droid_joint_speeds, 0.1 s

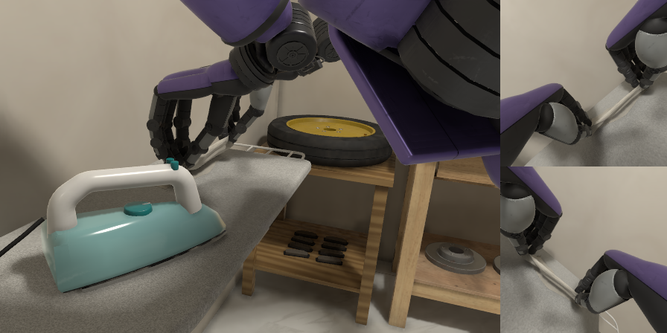R joints 91 8 -89 87 52 -46 43, 811 249 966, 20 21 -96, 61 74 29, 0, tips 26 69 218, 37 91 221, 7 86 219, -22 88 213, -48 92 191. L joints -46 136 42 139 51 -90 133, 656 411 962, 22 15 -96, -77 -58 -27, 0, tips 27 -73 218, 37 -95 221, 6 -88 220, -22 -88 213, -48 -92 191. Torso joints 400. Camera -170 672 1215, 85 -42 -30, -43 -90 5

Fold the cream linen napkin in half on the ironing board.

[-0.40, 0.38, 0.09, 0.64, -1.01, 0.09, 0.54, 1.00, 0.000, 0.000, 0.000, 0.000, 0.000, 0.000, 0.000, 0.000, 0.000, 0.000, 0.000, 0.000, 0.000, 0.000, 0.000, -0.38, 0.53, -0.01, 0.24, -0.27, -0.64, 0.78, 1.00, 0.000, 0.000, 0.000, 0.000, 0.000, 0.000, 0.000, 0.000, 0.000, 0.000, 0.000, 0.000, 0.000, 0.000, 0.000, 0.000]
